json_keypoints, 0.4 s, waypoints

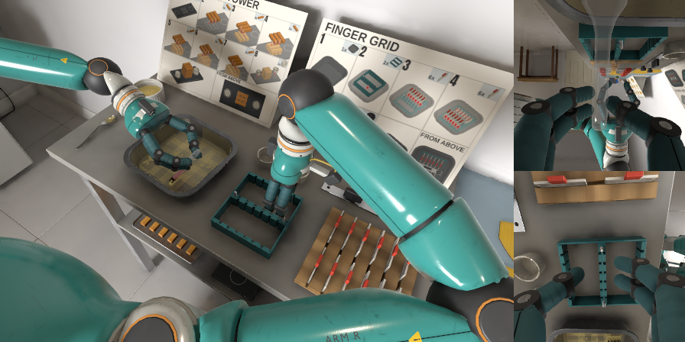R 400 -304 113, 0 1 -100, -97 24 0, 33, tips 0 -26 146, 12 24 147, -12 24 147. L 413 -104 139, -30 -87 -39, 94 -34 3, 12, tips 0 15 145, 12 -13 145, -12 -13 146. Camera 68 -328 594, 61 15 -78, 29 -96 4
{"right": {"points": [399.3, -304.9, 232.8, 425.4, -310.6, 112.9, 374.3, -297.8, 112.8], "thumb": [0.0, -25.7, 145.6], "index": [11.5, 24.1, 146.7], "middle": [-11.5, 24.1, 146.7]}, "left": {"points": [449.6, 0.5, 186.4, 428.3, -109.1, 139.7, 398.6, -98.4, 138.8], "thumb": [0.0, 15.5, 144.6], "index": [11.5, -12.9, 145.2], "middle": [-11.5, -13.4, 146.0]}}

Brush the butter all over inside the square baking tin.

{"right": {"points": [399.3, -304.9, 232.8, 425.6, -310.5, 112.8, 374.1, -297.7, 112.7], "thumb": [0.0, -25.6, 145.6], "index": [11.5, 24.5, 146.8], "middle": [-11.5, 24.5, 146.8]}, "left": {"points": [446.7, -8.3, 183.8, 420.2, -117.5, 140.5, 401.3, -110.9, 140.0], "thumb": [0.0, -12.0, 130.2], "index": [11.5, 9.1, 135.0], "middle": [-11.5, 11.1, 133.2]}}
